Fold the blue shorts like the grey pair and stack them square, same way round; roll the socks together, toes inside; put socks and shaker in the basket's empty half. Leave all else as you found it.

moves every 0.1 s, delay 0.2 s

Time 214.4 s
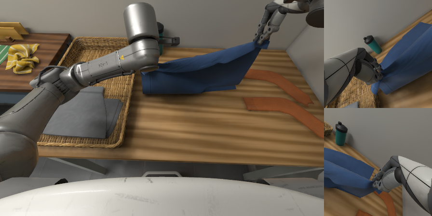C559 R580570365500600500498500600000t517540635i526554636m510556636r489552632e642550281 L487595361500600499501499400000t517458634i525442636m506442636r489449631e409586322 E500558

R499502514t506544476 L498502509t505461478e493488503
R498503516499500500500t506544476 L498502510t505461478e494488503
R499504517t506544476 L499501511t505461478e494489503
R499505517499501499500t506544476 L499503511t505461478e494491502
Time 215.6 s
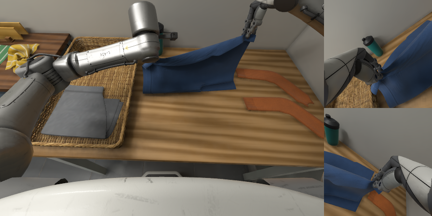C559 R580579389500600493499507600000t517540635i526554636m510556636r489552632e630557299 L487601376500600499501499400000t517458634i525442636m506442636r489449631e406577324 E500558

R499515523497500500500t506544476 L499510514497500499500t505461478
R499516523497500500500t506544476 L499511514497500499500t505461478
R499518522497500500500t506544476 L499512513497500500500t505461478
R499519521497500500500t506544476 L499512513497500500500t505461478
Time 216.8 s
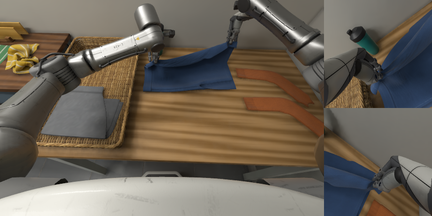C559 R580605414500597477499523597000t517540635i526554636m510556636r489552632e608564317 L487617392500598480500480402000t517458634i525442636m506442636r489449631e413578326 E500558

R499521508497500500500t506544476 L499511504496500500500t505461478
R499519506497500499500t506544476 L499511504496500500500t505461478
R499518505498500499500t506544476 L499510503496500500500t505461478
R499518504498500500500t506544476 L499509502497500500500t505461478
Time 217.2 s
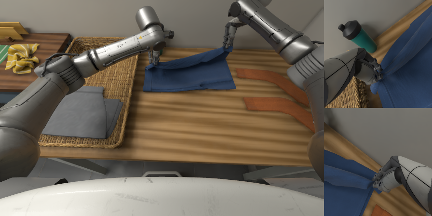C559 R580615418500596472499528596000t517540635i526554636m510556636r489552632e601566321 L486622394500597474500474403000t517458634i525442636m506442636r489449631e417579326 E500558

R499517503498500500500t506544476 L499508502497500500500t505461478
R499516502498500500500t506544476 L499508501497500500500t505461478
R499514502498500500500t506544476 L499507501497500500500t505461478
R499513501498500499500t506544476 L499506500t505461478
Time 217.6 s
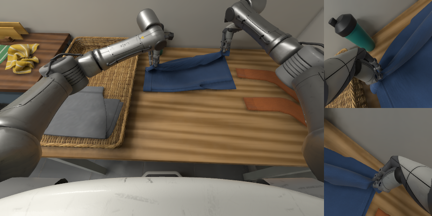C559 R580623420500595469499531595000t517540635i526554636m510556636r489552632e595568324 L487626395500595469500469405000t517458634i526442636m506442636r489449631e419579327 E500558

R499511500498500499500t506544476 L499505500498500500500t505461478
R499508499t506544476 L499504500t505461478
R499504498t506544476 Lt505461478
Rt506544476 Lt505461478
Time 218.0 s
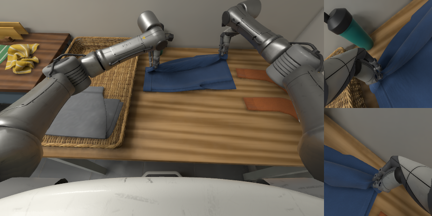C559 R580628421500594466499534594000t517540635i526554636m510556636r489552632e590569326 L486629395500594466500466406000t517458634i526442636m506442636r489449631e421580327 E500558

Rt506544476 Lt505461478
Rt506544476 Lt505461478
Rt506544476 Lt505461478
Rt506544476 Lt505461478
Rt506544476 Lt505461478
Rt506544476 Lt505461478
Rt506544476 Lt505461478
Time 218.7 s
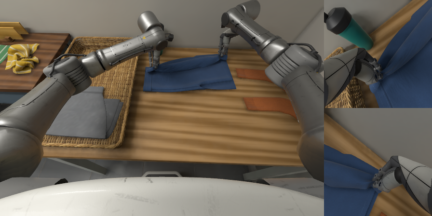C559 R580629421500594466499534594000t517540635i526554636m510556636r489552632e590569326 L486629396500594466500466406000t517458634i526442636m506442636r489449631e421580327 E500558

Rt506544476 Lt505461478
Rt506544476 Lt505461478
R499498497t506544476 Lt505461478
R499493495t506544476 L499497497t505461478
R499488493t506544476 L499494496t505461478
R499484490t506544476 L499491495501499500500t505461478
R500482489t506544476e511494496 L499490495t505461478
R500480488t506544476e512493496 L499490495502500499500t505461478
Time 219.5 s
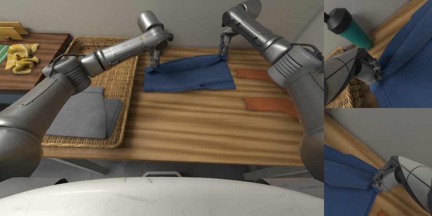C559 R580626419501594466499534594000t517540635i526554636m510556636r489552632e594569324 L486628395500594466500466406000t517458634i526442636m506442636r489449631e420580327 E500558

R499480488t506544476e511493495 L499490495t505461478
R499479487500500500500t506544476 L499489494501500500500t505461478
R499478486t506544476 L500488493502500500500t505461478
R500478485501500501500t506544476 L499488492502500500500t505461478
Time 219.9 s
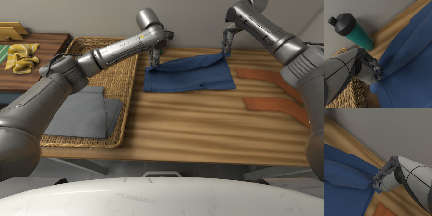C559 R580618415501594467500533594000t517540635i526554636m510556636r489552632e602566321 L486624393501595469501469405000t517458634i526442636m506442636r489449631e418579327 E500558

R500477484t506544476 L499488492502500500500t505461478
R499477483t506544476 L499488492502500500500t505461478
R499477482500501500500t506544476 L499488491502500500500t505461478
R500477482t506544476 L499489490502500500500t505461478
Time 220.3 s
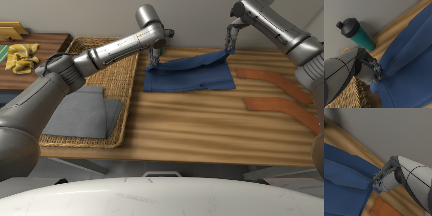C559 R581609409500595468499532595000t517540635i526554636m510556636r489552632e609564316 L487619391500596472501472404000t517458634i526442636m506442636r489449631e415578326 E500558

R500478481500500500500t506544476 L499488490502500500500t505461478
R499478480t506544476 L499488489502500500500t505461478
R499478478501500500500t506544476 L499488488502500500500t505461478
R499477475t506544476 L499488486502500500500t505461478
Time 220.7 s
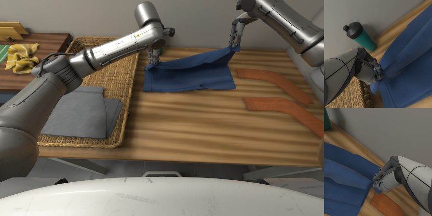C559 R581600402500595469500531595000t517540635i526554636m510556636r489552632e616562312 L487615387500597475501475403000t517458634i526442636m506442636r489449631e413578326 E500558

R500476472501500500500t506544476 L499487484503500499500t505461478
R500476470t506544476 L499487483503500500500t505461478
R500476469501500501500t506544476 L499487482503500500500t505461478
R500478469501500501500t506544476 L499488482503500500500t505461478
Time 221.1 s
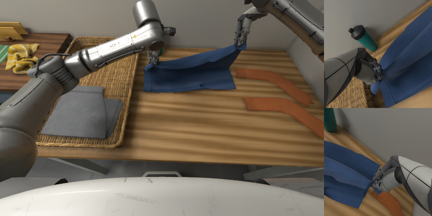C559 R581591391500596471500529596000t517540635i526554636m510556636r489552632e623559305 L487610381501598479501479402000t517458634i526442636m506442636r489449631e410579325 E500558

R499479470501500500500t506544476e515489484 L499489482503500500500t505461478
R499481473t506544476 L499490483502500500500t505461478
R499483476500500500500t506544476 L499491485502501500500t505461478
R499487481501500500500t506544476 L498493488503500500500t505461478
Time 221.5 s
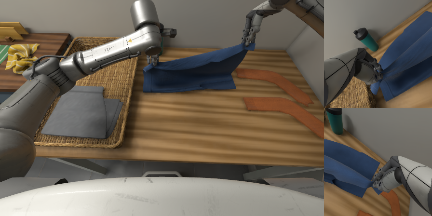C559 R581582379500597474500526597000t517540635i526554636m510556636r489552632e631555298 L487605375501599484501484401000t517458634i526442636m506442636r489449631e408579324 E500558

R500491486t506544476 L499495491503500500500t505461478
R500495492t506544476 L499497495t505461478
Rt506544476 L499499498t505461478
R499502501t506544476 L499501500t505461478
